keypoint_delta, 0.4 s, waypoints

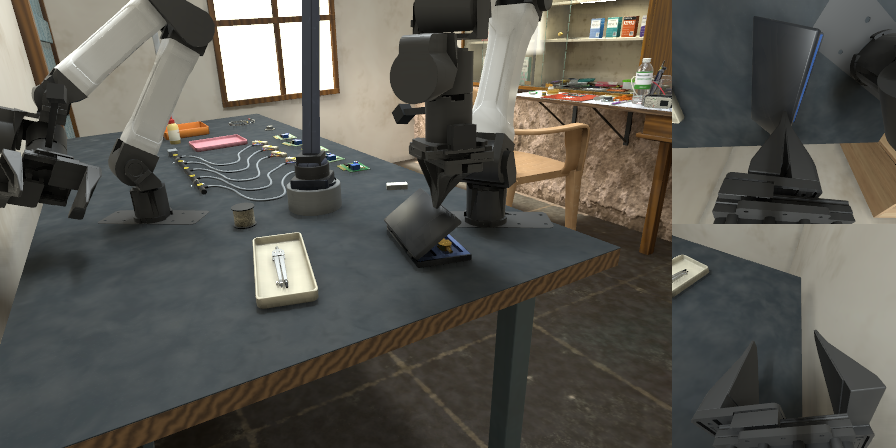R -395 176 612, 33 46 -83, -72 -44 -53, 75. L 126 225 630, 0 100 -7, 98 1 18, 0. Camera 298, -2 37 93, 100 7 0

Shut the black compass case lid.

L508514501499501499499500499
